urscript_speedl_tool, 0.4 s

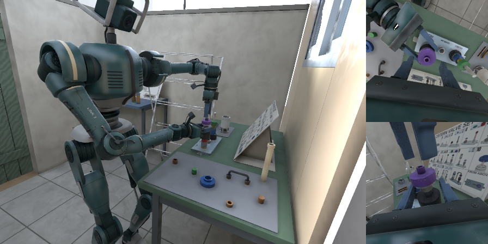R 147 328 930, 79 4 61, 61 0 -79, 56. L 144 253 931, -1 100 -1, 31 1 95, 62. Base. Camera 458, 2 31 95, 100 -7 0

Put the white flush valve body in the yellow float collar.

speedl(in_tool([0.000, 0.001, -0.112, 0.00, 0.00, 0.00]), a=5) # right
rq_move(125) # right
speedl(in_tool([-0.030, 0.116, -0.019, 0.00, -0.01, -0.54]), a=5) # left
rq_move(112) # left
set_base([0.000, 0.000, 0.000])
